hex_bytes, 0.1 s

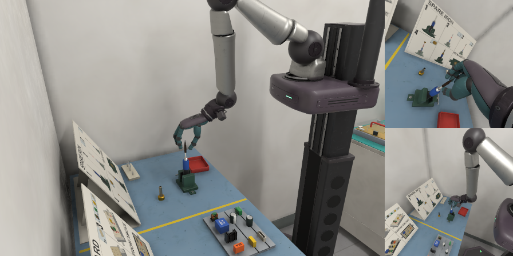R -39 479 980, -22 97 -2, -97 -23 -9, 23, tips 15 28 124, 21 66 125, 4 66 125, -12 66 121, -28 68 109. Base. Camera 660, -1 38 92, 100 3 0

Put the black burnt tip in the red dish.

800800800800800800DC8800800800800800800800800800800800800800800800800800800
